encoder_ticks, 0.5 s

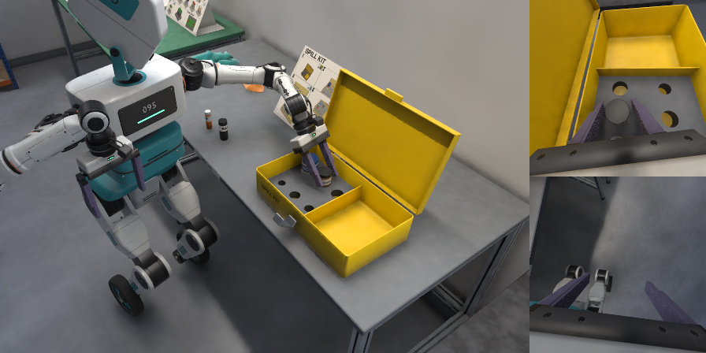R joints 114 60 -80 121 -63 109 -113, 332 -248 198, 0 0 -100, 0 -100 0, 128. L joints 69 60 -63 102 61 -72 37, 602 327 62, 57 -3 -82, -5 -100 0, 63. Torso joints 252. Base. Camera 1190 -594 994, -52 55 -65, 73 68 -1
3345,2730,1138,3426,1337,3289,763,128,2830,2736,1333,3209,2741,1231,2466,63,252,0,0,2048

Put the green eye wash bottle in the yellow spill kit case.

3345,2730,1138,3426,1337,3289,763,128,2864,2746,1356,3229,2774,1180,2460,64,252,0,0,2048
